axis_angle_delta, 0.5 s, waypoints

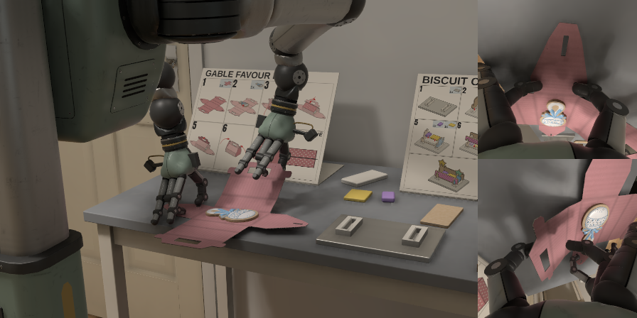R 563 -116 833, -23 17 -96, -97 9 24, 37, tips 0 -34 130, 23 103 129, 0 20 130, -23 102 130. L 468 38 763, -2 -21 -98, 99 -10 0, 44, tips 0 32 129, 23 -102 130, 0 -30 131, -23 -103 129. Base. Camera -686 -665 1261, 86 43 -27, 44 -90 -4

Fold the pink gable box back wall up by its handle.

right position: -3.7 0.2 2.9; rotation: -0.62 -0.78 -0.10 3.6; gripper: 2.8; thumb: 0.0 0.0 0.0; index: 0.0 0.0 0.0; middle: 0.0 -0.9 0.0; ring: 0.0 0.1 -0.1
left position: -0.1 0.0 -0.6; rotation: -0.03 -0.77 0.64 0.2; gripper: 4.5; thumb: 0.0 0.1 0.2; index: 0.0 -0.4 -0.3; middle: 0.0 0.0 0.3; ring: 0.0 0.0 0.0
base: 0.0 0.0 0.0
